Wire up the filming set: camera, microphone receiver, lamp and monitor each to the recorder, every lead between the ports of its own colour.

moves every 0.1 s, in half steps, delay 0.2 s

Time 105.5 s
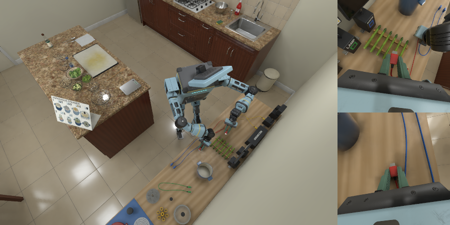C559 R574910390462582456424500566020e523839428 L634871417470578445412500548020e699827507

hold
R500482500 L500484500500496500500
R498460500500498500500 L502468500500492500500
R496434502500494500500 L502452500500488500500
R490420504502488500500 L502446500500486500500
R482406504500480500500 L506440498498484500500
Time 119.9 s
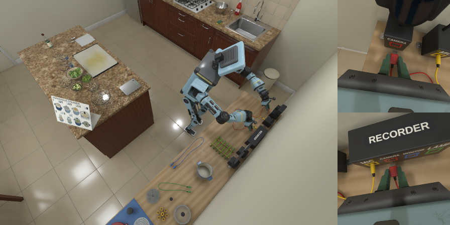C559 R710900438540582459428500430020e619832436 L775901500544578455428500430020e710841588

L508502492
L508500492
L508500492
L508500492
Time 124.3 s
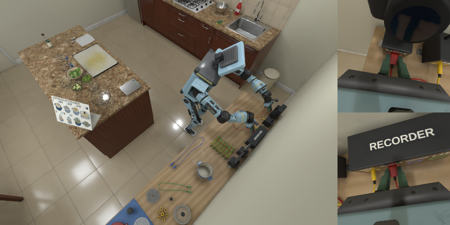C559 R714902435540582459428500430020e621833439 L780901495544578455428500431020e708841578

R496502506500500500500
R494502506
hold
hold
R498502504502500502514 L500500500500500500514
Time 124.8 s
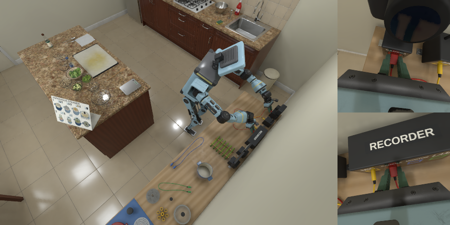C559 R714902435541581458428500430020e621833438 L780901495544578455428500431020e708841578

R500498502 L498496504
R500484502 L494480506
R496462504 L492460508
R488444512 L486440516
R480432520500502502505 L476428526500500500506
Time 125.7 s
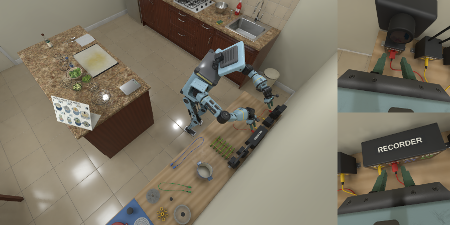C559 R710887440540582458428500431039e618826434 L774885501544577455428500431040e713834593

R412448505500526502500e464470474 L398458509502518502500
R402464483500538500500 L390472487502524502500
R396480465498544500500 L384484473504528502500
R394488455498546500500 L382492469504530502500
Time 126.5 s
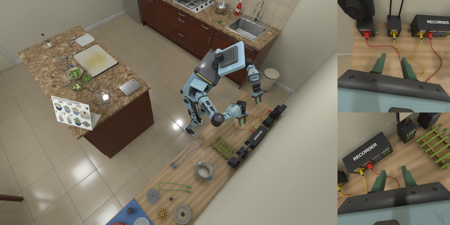C559 R673869437519581445406500467043e600818422 L732870501529579446411501454043e716829608

R392490455498548502500e442448483 L384492469504528502500
R392490457498548502500e440446487 L386492469502528502500
R392490457498550502500e436450489 L384492469502530500500
R396492459498548502500e438460493 L388492471504530500500
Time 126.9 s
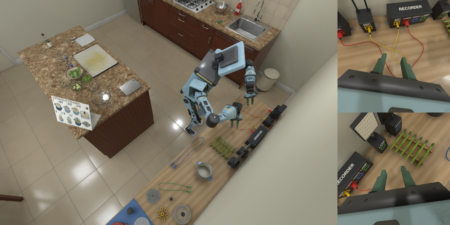C559 R648866426496580439400499505040e584808417 L704867493515580442403501476040e715829598

R416494467498538502500e448474495 L408492475504524500500
R440494477498526500500e460490498 L436494483502516502500
R468496490498514500500e480498500 L466498492500508502500
R490498496500506502500 L490498498
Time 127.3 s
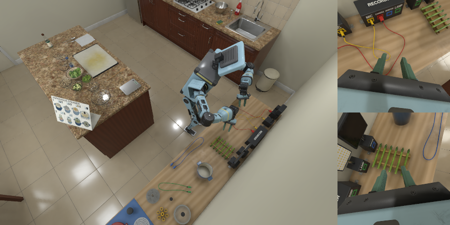C559 R630864419479578442406499533040e575803416 L684866488505581442400501494040e714828590

hold
hold
hold
B499497497
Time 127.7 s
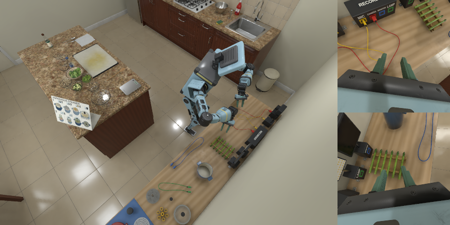C559 R626864417474578443408498539040e572802416 L680866487502582442400500497040e714828587

B499492493
B498485487
B497479482
B495474477
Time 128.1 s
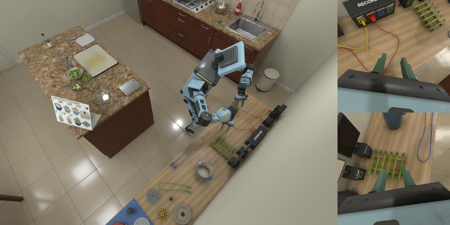C559 R623864416474578443408498540040e567802414 L678865485501581442400500499040e712828583

B495470473
B494467470
B494465469
B494465469
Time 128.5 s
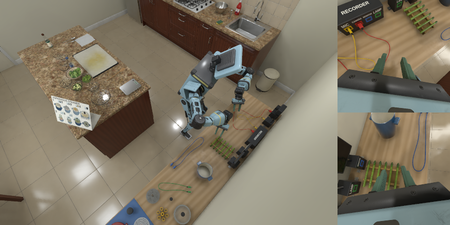C559 R607864406470578445411498546040e553802409 L666866472497581442400500505040e707828569

B494466470
B494468471
B495471474
B496475478
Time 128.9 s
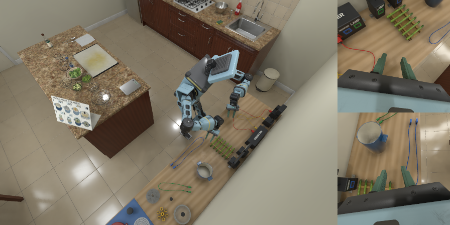C559 R583864394465578448416498554040e529802402 L647866454492582443401500514040e698828547

B497480482
B498486487
B499492493
B500496497
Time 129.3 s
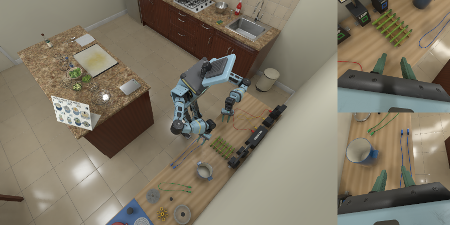C559 R564864387462578450420499559040e511802399 L632866442488582443402500521040e689828532

B501495495
B501489490
B501482485
B502476480
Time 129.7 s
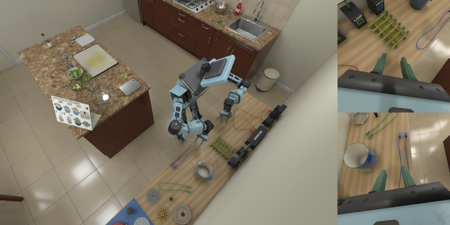C559 R559864386461578451421498561040e507802398 L629865440487581443403500522040e687828528

B503471476
B503468472
B503466470
B503465469
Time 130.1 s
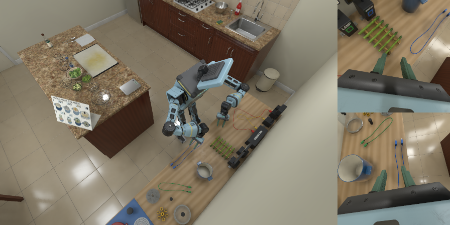C559 R545864379458578453424498565040e493802394 L617865429484581444404500528040e680828514

B503464470
B502466471
B502468473
B502472476
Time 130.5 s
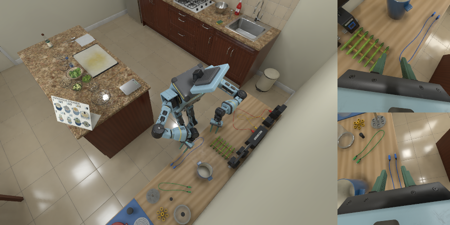C559 R521864370454578457430498572040e471802390 L598866413479582446407500536040e668828492

B502477480
B502482484
B502488489
R502498502
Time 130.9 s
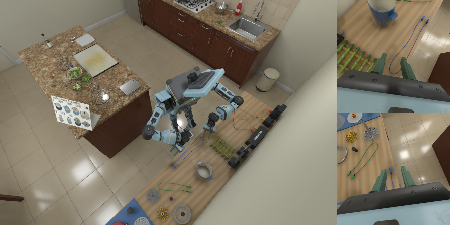C559 R499864364451578461436498577040e450802387 L579866401475582448410500544040e655828473

B501497497
B502493493
B505486486
B507479481
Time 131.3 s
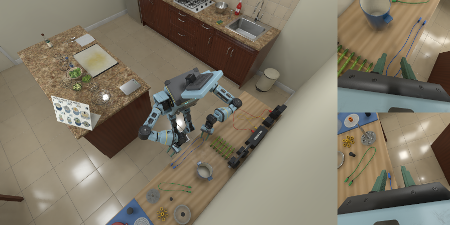C559 R495864363450578462438498578040e447802387 L576866398474582448411500545040e653828470

B509473476
B511468472
B512466468
B512465467
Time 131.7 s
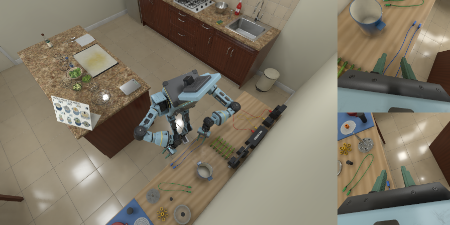C559 R482864359448578464442498581040e436802385 L565866390471581450413500550040e646828458

B511465467
B511465468
B510468470
B510472473
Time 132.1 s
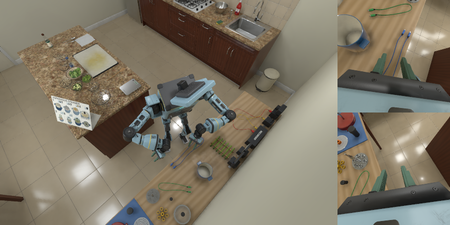C559 R455864352445578470451498587040e409802384 L540866374466582453419500559040e626828430

B508477478
B506482483
B504488489
hold
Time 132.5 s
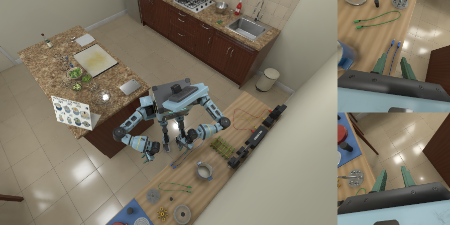C559 R437864349443578474457498590040e396802384 L523866365463582456423500564040e616828418

hold
hold
hold
hold
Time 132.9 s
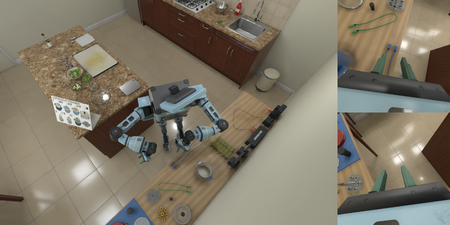C559 R431864349443578475459498591040e391802384 L519866363462582456425500566040e612828414

hold
hold
hold
R502508496 L492520484500506500500
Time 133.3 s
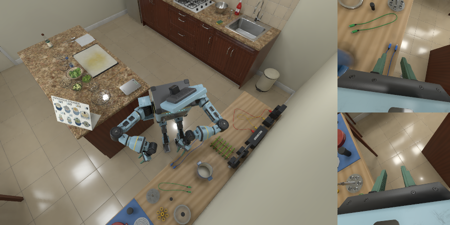C559 R432864349443578475459498591040e392802384 L519866363462582456425500566040e612828414

R502516492 L480544466500512500500
R502520488500502500500 L470566452500518500500
R502518488 L467574444500520500500
R502518490498502500500 L469578444500520500500
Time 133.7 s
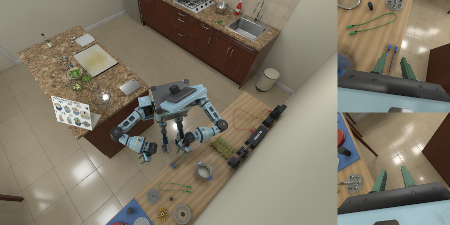C559 R432866348442578475459498591040e392803384 L517870360460582458428500569040e610831413

R502518490 L472578452500516500500
R502518490 L480578464500510500500
R502518490500502500500 L486574474500506500500
R502518490 L492562484
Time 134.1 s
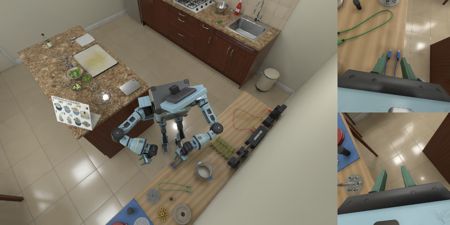C559 R433869346442578475460499592040e394805382 L511886349455582464438500578040e600838410

R502518490498502500500 L496544492
R502518490 L498524496
R502518490 L498510498
L500502498
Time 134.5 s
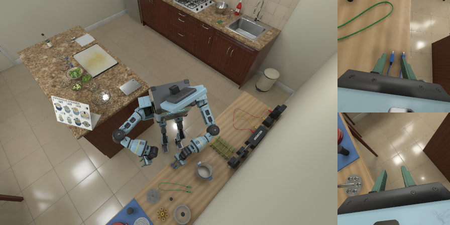C559 R433873344442578476461500592040e396806381 L509899345454582466440500580040e595844410

hold
hold
R500500500
L500500500500500500470
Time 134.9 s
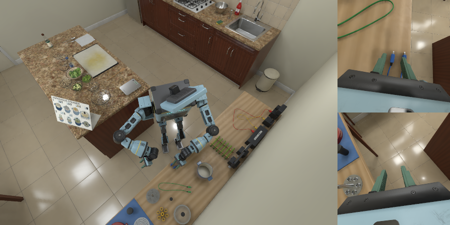C559 R433876342442578476462500592040e397807380 L508901345454582465440500580040e594845410

L496504498504498502500
L492506498506496506500
L490506498508496508500
L492508496508498506500
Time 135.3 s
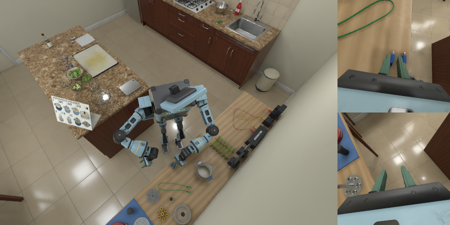C559 R433876342442578476462500592040e396807380 L508901344453582467439497579010e593846410

L494510496506498504500
L498510498
L500508500
L500508500
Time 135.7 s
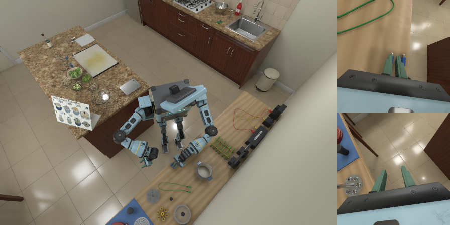C559 R433876342442578476462500592040e396807380 L506903344451581469438492578010e592847410

L500510500
L500510500
L500500500
hold
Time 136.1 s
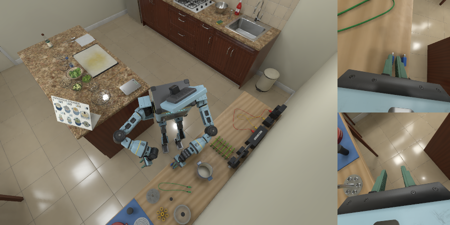C559 R433876342442578476462500592040e396807380 L506904344451581469438492578010e591848410

hold
hold
hold
hold
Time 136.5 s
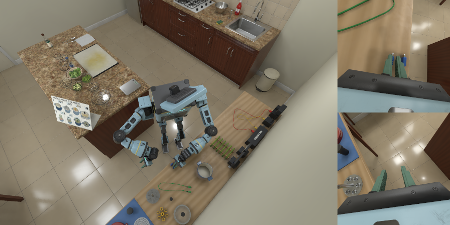C559 R433876342442578476462500592040e396807380 L506904344451581469438492578010e591848410

L504500494
L510500488498500498500
L512504486492500494500
L510506488488500490500
L508506490492500492500
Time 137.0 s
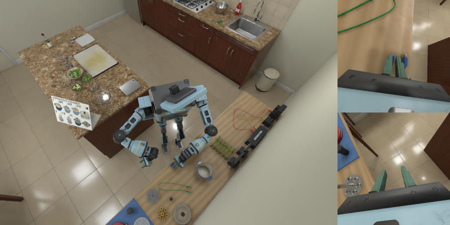C559 R433876342442578476462500592040e396807380 L507904342451581469438492578010e591847410

L506508490
L506510492
L504508496
L504504502
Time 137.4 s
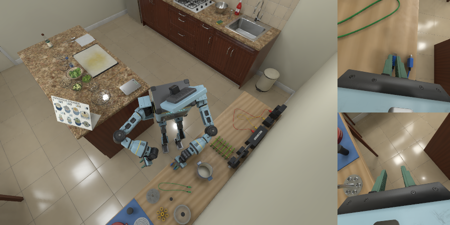C559 R433876342442578476462500592040e396807380 L509905340455582464437500578010e591847410

L502500506500500500500
L502498506
hold
hold
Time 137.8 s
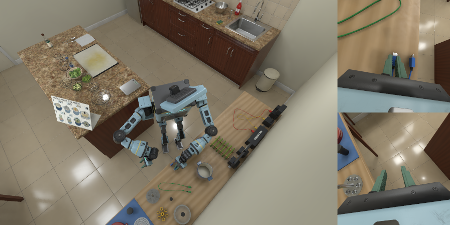C559 R433876342442578476462500592040e396807380 L510906340455582464437500578010e592847410

hold
L500500500500500500523
hold
hold
